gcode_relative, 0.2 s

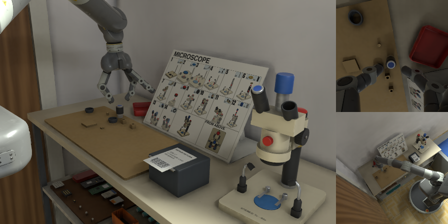R 680 363 93, 5 -2 -100, 94 -33 5, 42, tips 0 -34 176, 30 124 157, 0 31 178, -30 125 157. Base. Camera -58 -649 473, 66 67 -34, 71 -70 1

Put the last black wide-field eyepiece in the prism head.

G91 G1 X0.0 Y0.2 Z-26.2
